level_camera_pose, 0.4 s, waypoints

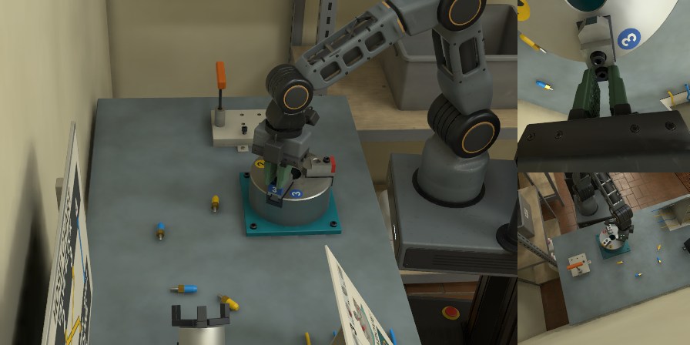R 82 1035 1274, -6 99 -13, 91 0 -42, 14. Base. Camera 1162, 3 63 78, 100 -5 0
R520759568494599487591500458014 B500500500

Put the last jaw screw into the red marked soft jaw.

R521757568494599488591500458027
